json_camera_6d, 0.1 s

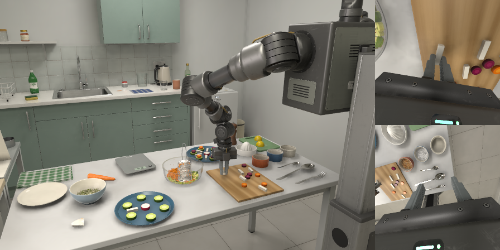R 593 -158 1520, 1 96 29, 93 -11 34, 60. L 175 227 1388, 1 96 29, 99 -5 12, 12. Base. Camera 665, -1 -96 -29
{"right": {"position": [0.593, -0.158, 1.520], "rotation": [-0.359, -0.266, 0.895, 0.933, -0.111, 0.341], "gripper": 0.060}, "left": {"position": [0.175, 0.227, 1.388], "rotation": [-0.131, -0.284, 0.950, 0.991, -0.045, 0.123], "gripper": 0.012}, "base": [0.000, 0.000, 0.000]}

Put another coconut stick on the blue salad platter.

{"right": {"position": [0.593, -0.158, 1.520], "rotation": [-0.359, -0.267, 0.894, 0.933, -0.112, 0.341], "gripper": 0.060}, "left": {"position": [0.152, 0.195, 1.364], "rotation": [-0.180, -0.281, 0.943, 0.984, -0.060, 0.170], "gripper": 0.009}, "base": [0.000, 0.000, 0.000]}
